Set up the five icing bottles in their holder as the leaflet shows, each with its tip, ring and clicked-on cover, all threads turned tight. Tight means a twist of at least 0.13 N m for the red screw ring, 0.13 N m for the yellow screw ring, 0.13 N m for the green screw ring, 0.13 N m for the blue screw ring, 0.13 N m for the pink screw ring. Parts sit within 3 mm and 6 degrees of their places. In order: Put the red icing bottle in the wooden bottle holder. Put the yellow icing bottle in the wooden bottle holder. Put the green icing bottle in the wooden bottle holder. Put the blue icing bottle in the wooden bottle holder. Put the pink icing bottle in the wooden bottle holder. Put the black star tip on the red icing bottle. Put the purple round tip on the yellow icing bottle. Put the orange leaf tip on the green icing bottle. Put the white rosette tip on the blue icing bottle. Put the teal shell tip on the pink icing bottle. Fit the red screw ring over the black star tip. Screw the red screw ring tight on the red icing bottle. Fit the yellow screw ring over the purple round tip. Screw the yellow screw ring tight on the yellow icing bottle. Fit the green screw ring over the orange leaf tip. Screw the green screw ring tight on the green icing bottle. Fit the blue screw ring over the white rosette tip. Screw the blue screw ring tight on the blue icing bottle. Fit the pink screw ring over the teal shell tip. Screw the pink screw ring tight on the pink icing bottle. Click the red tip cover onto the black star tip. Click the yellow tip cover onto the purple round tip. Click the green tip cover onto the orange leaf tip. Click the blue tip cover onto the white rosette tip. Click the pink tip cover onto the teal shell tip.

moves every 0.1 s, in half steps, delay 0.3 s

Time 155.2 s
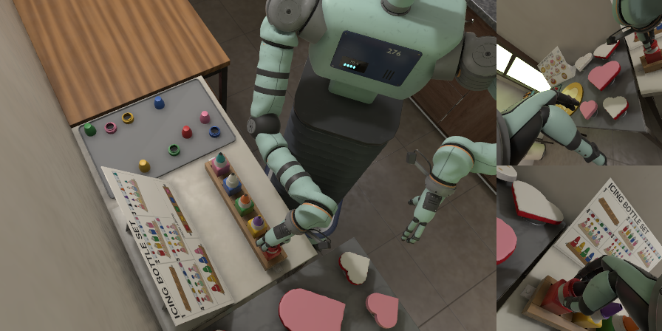C564 R534757318501600500404501472029t513518604i517560605m503560605e525724393 L615723327500600500530500595081t513510603i518411604m503410605e694660346

R498502504502500500500t500515497i500491498m500495499
Rt500501500i500499500m499500500
Rt500499500i500501500m500501500
Rt500499500i500502500m500502500
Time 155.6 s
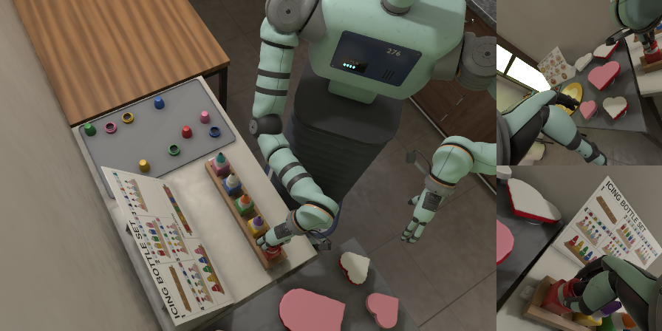C564 R534757318500600500404500473029t513518604i517560605m503561605e526724392 L615723327500600500530500595081t513510603i518411604m503410605e694660346

Rt500499500i500502500m500502500
Rt500498500i500502500m500503500
Rt500493499i500506500m500506500
Ri500505500m501504500
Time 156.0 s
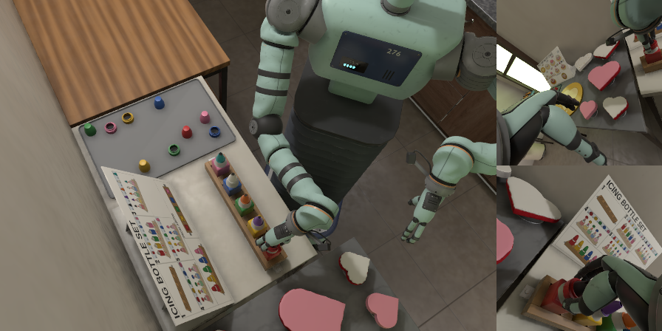C564 R534757318500600500404500473034t513515605i517562605m503562605e526724392 L615723327500600500530500595081t513510603i518411604m503410605e694660346

Rt500497500
hold
R500496502500478500500m500501500
R500494502498440500500t500501500
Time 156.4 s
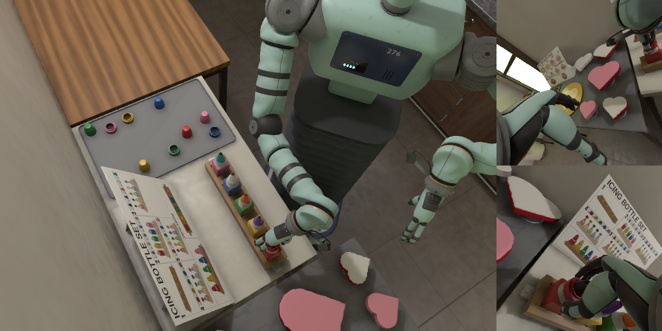C564 R534758318500600500404500473045t513510604i517567605m503567605e526724392 L615723327500600500530500595081t513510603i518411604m503410605e694660346

R498496504500414500500e387484519
R498498506502406498500
R498496504502404498500
R498496504500404498500
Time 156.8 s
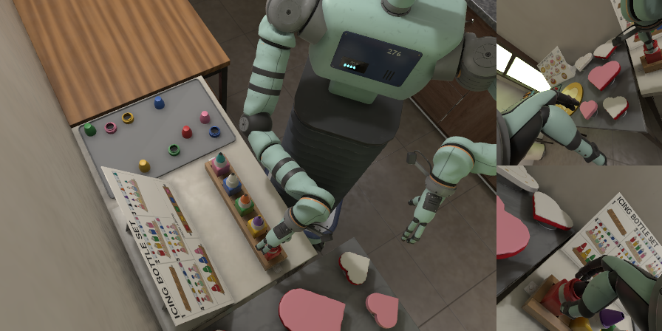C564 R534757318500600500416500446045t513510604i517568605m503568605e519725394 L615723327500600500530500595081t513510603i518411604m503410605e694660346

R498496504500404498500
R498496504502404498500e426444510
R498496504502404498500
R498494502500406496500
